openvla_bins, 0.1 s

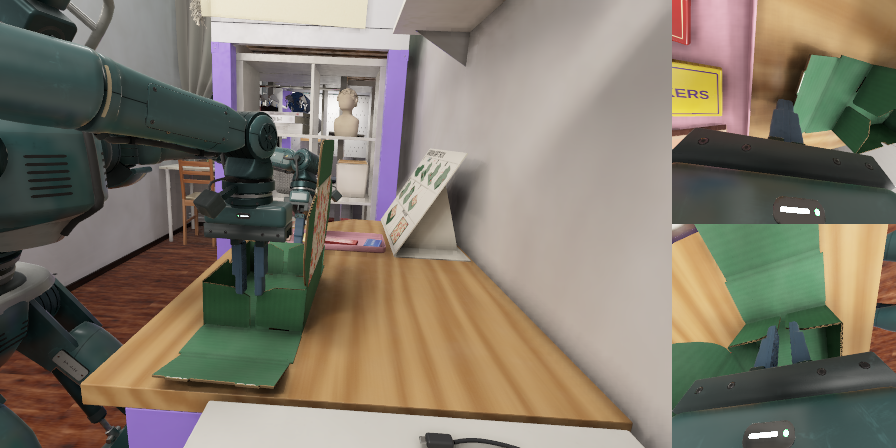R -123 87 531, -4 97 24, -99 -6 9, 16. L -94 49 913, -9 98 -16, -4 -16 -99, 0. Base. Camera 285, 5 -97 -23

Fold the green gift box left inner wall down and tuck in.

128 128 128 128 128 128 43 128 119 121 124 128 128 0 128 128 128
